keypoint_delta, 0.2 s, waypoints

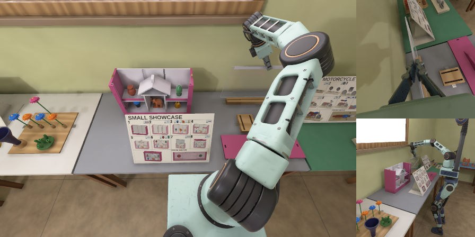R 498 493 676, 65 76 3, 1 3 -100, 4. Base. Camera 809, 0 83 56, 100 0 0

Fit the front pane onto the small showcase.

R498495493499499503501499513 B500500500
